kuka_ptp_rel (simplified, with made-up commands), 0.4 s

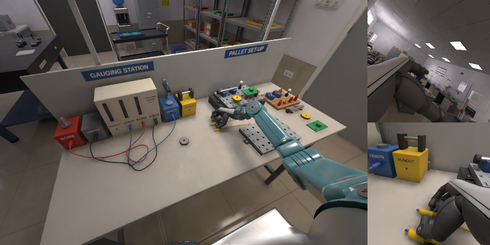R joints 28 38 -4 66 76 -58 -5, 562 -378 8, 6 60 -80, 99 -10 0, 13, tips 18 27 106, 17 67 108, 6 43 74. L joints 103 127 6 144 88 -94 120, 142 417 633, 99 12 -4, 10 -92 -37, 96, tips 15 12 123, 21 -106 124, 4 -106 125. Torso joints 335. Base. Head -22 45. Camera 133 -31 543, 66 -27 -71, -38 -93 0

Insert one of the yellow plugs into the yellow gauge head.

R: PTP_REL {A1 0.52, A2 -0.67, A3 -0.09, A4 -2.04, A5 0.33, A6 0.47, A7 -1.82}
R: GRIP(3.4)
R: SET_thumb({thumb_x 0.3, thumb_y 2.6, thumb_z 0.0})
R: SET_index({index_x 0.2, index_y -6.6, index_z 0.1})
L: PTP_REL {A1 -0.07, A2 0.09, A3 0.20, A4 -0.08, A5 0.13, A6 0.00, A7 -0.02}
